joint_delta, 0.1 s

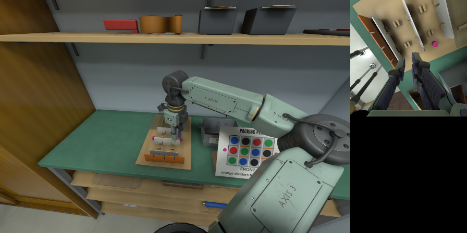R joints 56 110 -74 116 -66 95 1, 631 48 130, 0 0 -100, 89 -45 0, 14. Torso joints 603. Base. Camera 243 9 527, 80 9 -60, 11 -99 0

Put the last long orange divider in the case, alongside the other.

R478492510530505502458500 B500500500
